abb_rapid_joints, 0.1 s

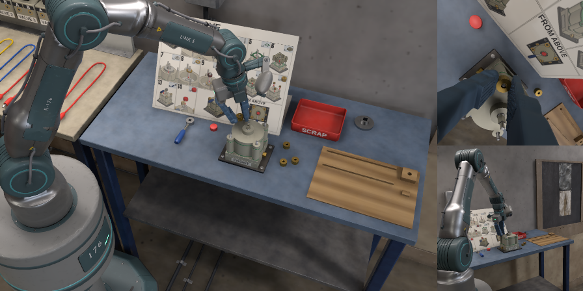R joints -45 25 100 -3 44 103, 450 413 110, 16 11 -98, 81 55 20, 19. Torso joints 110. Base. Camera 730 -507 1055, -24 62 -75, 94 35 -1
MoveAbsJ [-45.4,25.2,99.7,-3.0,43.7,103.2], vmax, fine, tool0;
g_MoveTo 18.6;
Set_torso [110.0];
Set_base [0.0,0.0,0.0];

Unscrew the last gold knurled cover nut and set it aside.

MoveAbsJ [-43.1,25.3,99.8,5.8,43.7,67.6], vmax, fine, tool0;
g_MoveTo 0.0;
Set_base [-0.1,0.0,0.0];
